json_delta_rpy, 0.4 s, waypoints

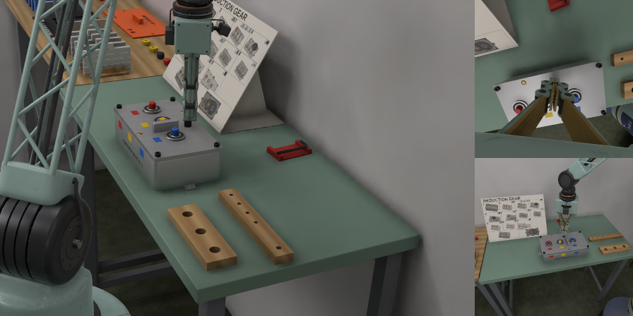R 533 -460 123, 0 0 -100, -94 35 0, 0. Base. Camera -1005 161 869, 80 -39 -46, -41 -91 5

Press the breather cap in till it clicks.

{"arm": {"position": {"x": -2.1, "y": 2.3, "z": 30.7}, "rotation": {"roll": -0.1, "pitch": -0.1, "yaw": 0.0}, "grip": 0.24}}
